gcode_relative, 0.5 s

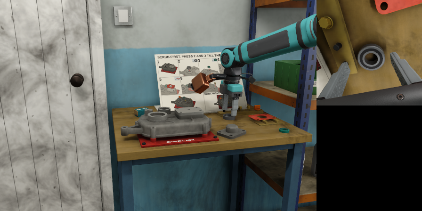R 712 -83 37, 5 -2 -100, -92 39 -5, 73. Camera -39 819 360, 79 -56 -25, -58 -81 -2

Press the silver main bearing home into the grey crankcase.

G91 G1 X-0.3 Y-0.3 Z10.1 A0.1 B0.0 C30.6 S72.8
